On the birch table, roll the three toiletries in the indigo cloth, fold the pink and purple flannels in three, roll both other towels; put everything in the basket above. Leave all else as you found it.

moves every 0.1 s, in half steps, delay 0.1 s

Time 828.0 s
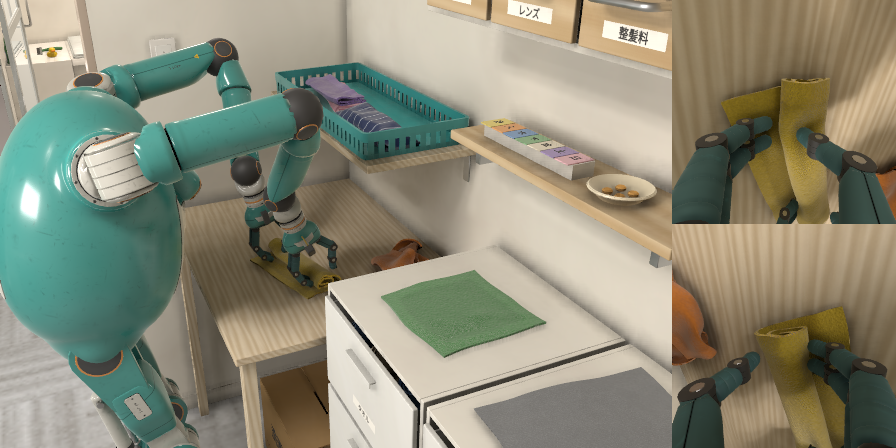C526 R488709617533593518414538465052t500464646i512534647m488534647e483595563 L460710646525597507590475537026t500522645i512479647m488479647e429596686

hold
R501500498
hold
R500500500 Lt500500501
hold
R500498500497500505500t500499500i500501500m500501500 L502498501499500502500t500503501i500498500m500498500
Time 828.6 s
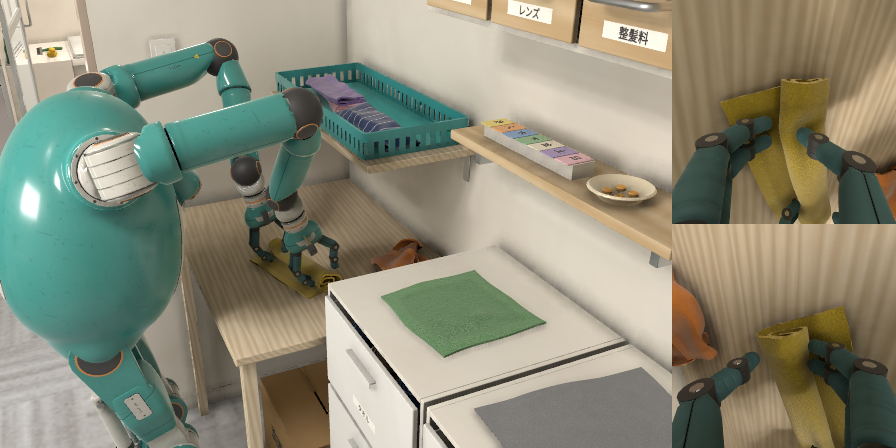C526 R488709617533593518414538465053t500464646i512534647m488534647e483595563 L460710646525597507590475537026t500522646i512479647m488479647e429596686

R502496501494500513500 L505492503497500505500t500503500
R504492502491500518500i500502500m500502500e500488496 L509488504497500507500t500505500i500496500m500496500
R502490501491500520500t500499500 L511486505497500507500e496486500
R504488500492502521500t500501500i500500499m500500499 L513486506498500510500i500497500m500497500e493492506
R507488503492500521500m500499500 L517488506497500512500e496494505
